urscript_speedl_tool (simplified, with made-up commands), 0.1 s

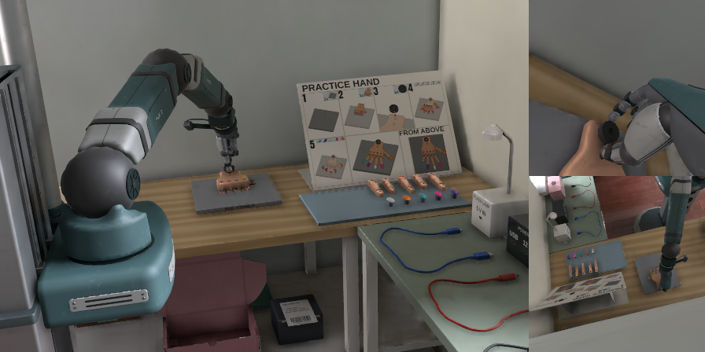R -132 536 1676, 0 100 0, 20 0 98, 18, tips 8 24 124, 22 70 126, 7 45 69. Base. Camera 591, -2 32 95, 100 6 0

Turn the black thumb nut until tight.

speedl(in_tool([0.000, 0.000, 0.000, 0.00, 0.00, 0.00]), a=5)
rq_move(238)
set_thumb([-0.001, 0.025, 0.001])
set_index([0.010, -0.027, -0.004])
set_middle([0.000, 0.000, 0.000])
set_base([0.000, 0.000, 0.00])
